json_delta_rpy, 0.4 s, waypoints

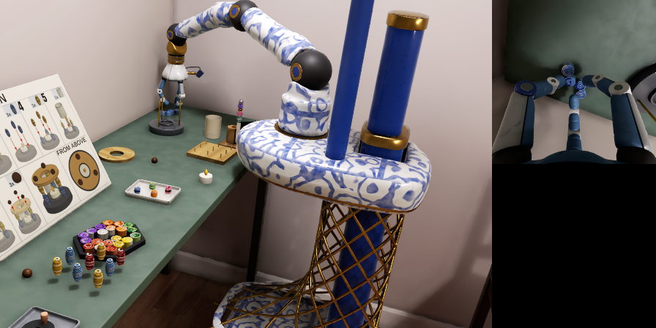R 610 -318 828, 2 -3 -100, 4 100 -3, 32, tips 0 -24 146, 20 12 146, -21 12 146. Base. Camera -198 1416 1405, 26 -89 -39, -94 -32 10

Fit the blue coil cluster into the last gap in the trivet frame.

{"arm": {"position": {"x": 10.4, "y": -4.5, "z": -19.4}, "rotation": {"roll": 0.3, "pitch": -0.6, "yaw": -0.5}, "index": {"index_x": 0.1, "index_y": 0.0, "index_z": 0.0}, "middle": {"middle_x": -0.1, "middle_y": 0.0, "middle_z": 0.0}}, "base": {"forward": 0.0, "left": -0.1, "turn_left": 0.0}}
